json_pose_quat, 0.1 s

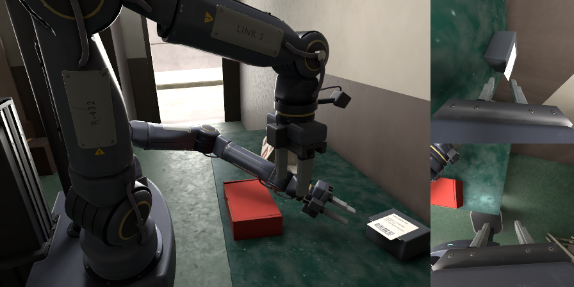R 382 -271 365, 0 0 -100, 0 -100 0, 55. L 694 -128 92, 62 -69 -38, 25 -28 93, 35. Base. Camera 113 -641 622, 30 88 -37, 94 -34 -6
{"right": {"position": [0.382, -0.271, 0.365], "rotation": [0.000, -1.000, 0.001, 0.002], "gripper": 0.055}, "left": {"position": [0.694, -0.128, 0.092], "rotation": [0.522, 0.774, 0.298, 0.200], "gripper": 0.035}, "base": [0.000, 0.000, 0.000]}

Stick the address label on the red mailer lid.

{"left": {"position": [0.709, -0.149, 0.086], "rotation": [0.521, 0.774, 0.298, 0.200]}}
